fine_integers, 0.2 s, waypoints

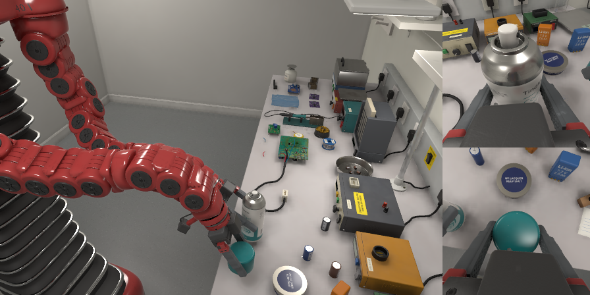R 807 -62 959, 44 9 -89, 20 -98 0, 66. L 805 87 949, 89 -6 -45, -7 -100 0, 66. Camera 921 -527 1601, -29 78 -55, 94 34 0
80718,-6167,95931,-29962,-3087,-7051,6561,80458,8738,94945,26438,-867,16282,6567

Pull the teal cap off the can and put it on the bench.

80657,-6308,90283,-30042,-2672,-7229,5200,80414,8738,95067,26426,-867,16296,5200
